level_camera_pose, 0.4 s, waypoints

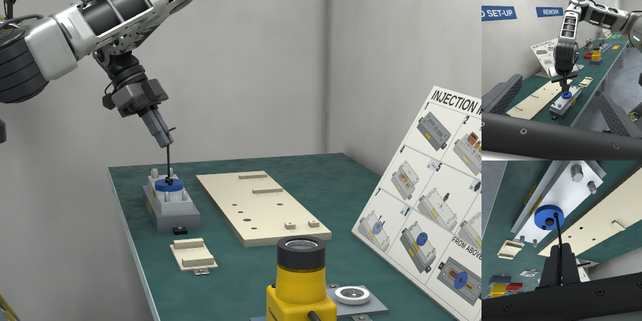R -150 327 1507, 50 83 -26, 45 1 90, 4. L -412 152 1713, 75 7 -65, -63 35 -69, 110. Base. Camera 471, 0 24 97, 100 0 0
R463582627550583474545501590004 L397538678575507435437535431110 B500500500

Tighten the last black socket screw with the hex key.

R462582627548584476545500590000
